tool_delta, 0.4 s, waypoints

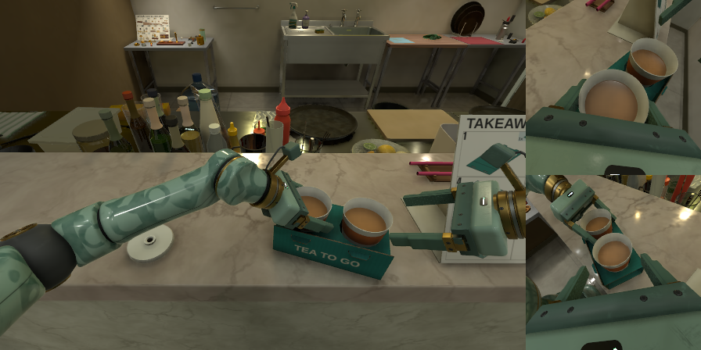R 245 328 277, -65 61 46, 57 -1 82, 93. L 109 384 349, 77 60 20, 25 0 -97, 87. Base. Head 0 40. Camera 469, 0 64 77, 100 0 0

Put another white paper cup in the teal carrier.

R500500500 L498500501500500500515 B500500500
